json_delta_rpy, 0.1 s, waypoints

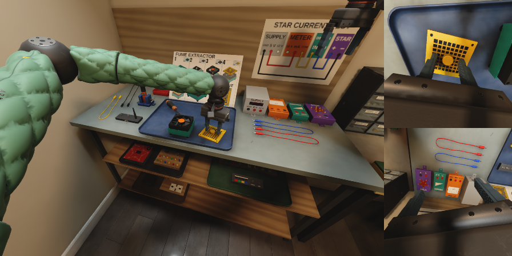R 672 -586 1146, 0 0 -100, 0 100 0, 110. L 664 -166 829, 0 0 -100, 62 79 0, 46. Camera 147 -15 1261, 78 -8 -62, -11 -99 0

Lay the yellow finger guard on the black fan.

{"right": {"position": {"x": 0.2, "y": -0.3, "z": -0.4}, "rotation": {"roll": 0.0, "pitch": -0.1, "yaw": 0.0}}, "left": {"position": {"x": 0.4, "y": 0.3, "z": -4.2}, "rotation": {"roll": 0.0, "pitch": -0.1, "yaw": 0.0}}}
